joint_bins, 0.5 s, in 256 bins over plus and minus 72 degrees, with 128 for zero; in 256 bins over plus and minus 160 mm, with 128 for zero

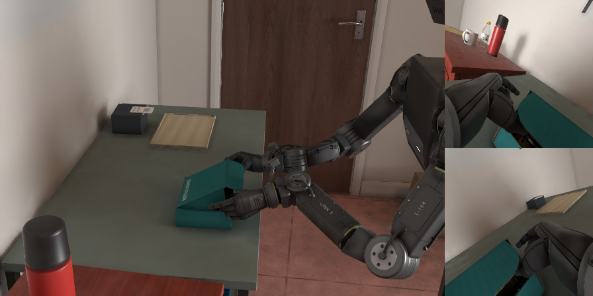R joints 27 25 -52 103 -33 -66 146, 603 -99 81, 81 45 -38, 51 -86 8, 20, tips 13 17 104, 12 62 106, 6 37 62, -8 34 55, -18 32 50. L joints 24 17 -48 100 -39 -67 141, 601 74 81, 83 -41 -38, -48 -88 -9, 37, tips 13 -5 104, 12 -73 105, 5 -37 62, -9 -34 55, -18 -33 50. Torso joints 696. Base. Camera 518 1278 787, 6 -91 -42, -100 -8 2

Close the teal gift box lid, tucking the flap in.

122 138 130 140 130 128 127 61 128 128 128 128 128 128 128 128 128 128 128 128 128 128 128 122 136 130 139 130 128 127 117 128 128 128 128 128 128 128 128 128 128 128 128 128 128 128 128 128 128 128
